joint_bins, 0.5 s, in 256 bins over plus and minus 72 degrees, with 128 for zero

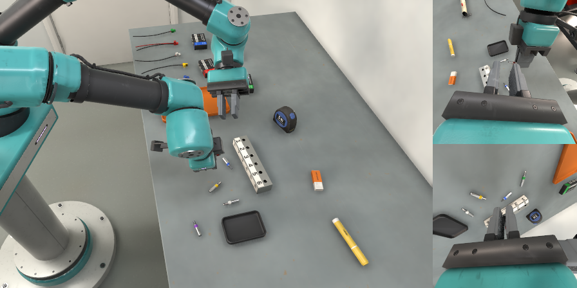R joints -18 47 80 5 42 0, 723 -26 113, 15 44 -88, -25 88 40, 8. L joints -7 49 62 48 63 -114, 762 46 198, 11 -89 -45, -97 1 -25, 20. Camera 779 -514 759, -5 63 -77, 99 12 4

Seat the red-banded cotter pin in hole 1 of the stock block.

128 131 117 135 130 30 0 128 128 128 128 128 128 54
